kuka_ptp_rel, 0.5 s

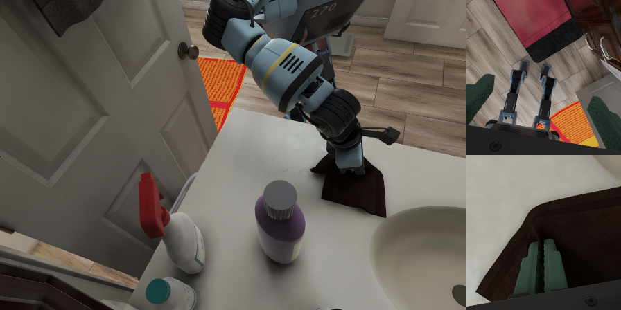R joints -39 139 51 76 129 -51 -39, 649 -281 22, 24 35 -90, 83 -56 1, 5. L joints 149 11 -80 89 121 -105 85, 401 -1 265, 0 0 -100, 0 -100 0, 110. Torso joints 393. Camera 870 -619 620, -55 10 -83, 37 92 -13

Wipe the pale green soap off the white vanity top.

R: PTP_REL {A1 -3.16, A2 2.47, A3 2.09, A4 -6.84, A5 2.10, A6 -2.17, A7 -3.39}
R: GRIP(6.0)
L: PTP_REL {A1 -0.03, A2 -0.12, A3 -0.04, A4 -0.22, A5 -0.06, A6 -0.04, A7 -0.12}
